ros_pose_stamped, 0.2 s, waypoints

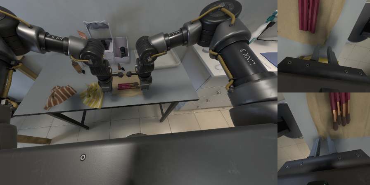R 459 -66 50, 0 0 -100, 100 1 0, 24. L 460 143 49, 1 1 -100, -100 -1 -1, 24. Base. Head -5 58. Camera 118 -6 559, 53 -5 -85, -9 -100 0
right_pose: {position: {x: 0.4590, y: -0.0661, z: 0.0497}, orientation: {x: 0.705, y: 0.710, z: 0.000, w: 0.001}}
right_gripper: {position: 0.0243}
left_pose: {position: {x: 0.4601, y: 0.1432, z: 0.0494}, orientation: {x: -0.710, y: 0.704, z: 0.000, w: 0.004}}
left_gripper: {position: 0.0236}
base: {forward: 0.0000, left: 0.0000, turn_left: 0.000}
head: {pan: -0.089, tilt: 1.011}

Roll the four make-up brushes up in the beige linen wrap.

right_pose: {position: {x: 0.4542, y: -0.0680, z: 0.0365}, orientation: {x: 0.704, y: 0.710, z: 0.000, w: 0.002}}
left_pose: {position: {x: 0.4597, y: 0.1455, z: 0.0353}, orientation: {x: -0.712, y: 0.702, z: 0.000, w: 0.002}}
base: {forward: -0.0001, left: 0.0000, turn_left: 0.001}
head: {pan: -0.090, tilt: 1.010}
